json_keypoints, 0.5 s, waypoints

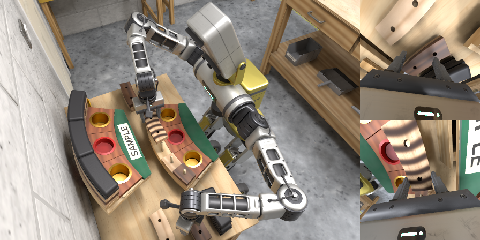R 359 -30 167, 0 0 -100, 100 -8 0, 54. L 390 384 65, 0 -1 -100, -80 -60 0, 69. Base. Camera 527 607 1052, -25 -53 -81, -90 43 0
{"right": {"points": [359.6, -30.1, 287.4, 322.6, -27.0, 167.5, 396.4, -33.0, 167.4]}, "left": {"points": [389.8, 384.5, 185.0, 354.3, 357.0, 65.2, 425.0, 410.5, 64.8]}, "base": [0.0, 0.0, 0.000]}

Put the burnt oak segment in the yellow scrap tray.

{"right": {"points": [375.7, -152.9, 291.9, 343.4, -150.3, 172.0, 407.2, -155.6, 171.8]}, "left": {"points": [413.5, 378.8, 187.2, 402.6, 335.0, 67.5, 424.8, 420.9, 66.9]}, "base": [-0.1, -0.1, 0.000]}
